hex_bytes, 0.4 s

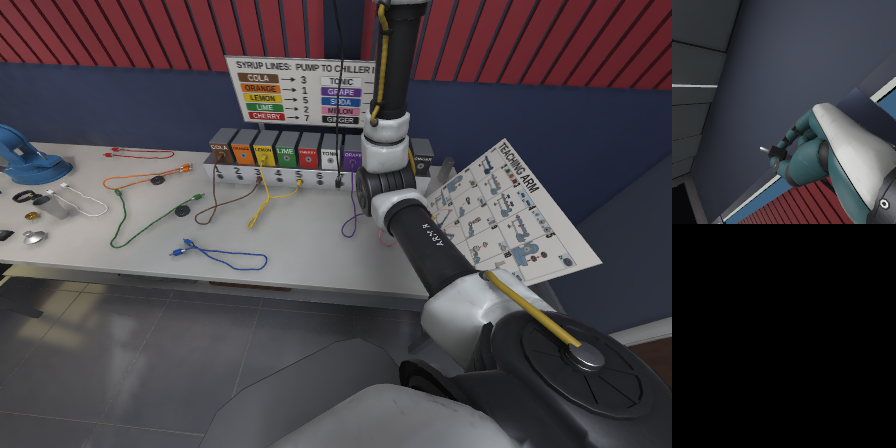R -28 -149 490, -94 -27 22, 34 -58 74, 4, tips 16 32 124, 16 57 125, 7 45 63, -10 43 55, -22 42 51. Base. Head -25 48. Camera 600, 1 76 64, 100 -1 0

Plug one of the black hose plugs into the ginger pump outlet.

8078067E9800800800FFF800800800800800800800800800800800800800800800804803801800800
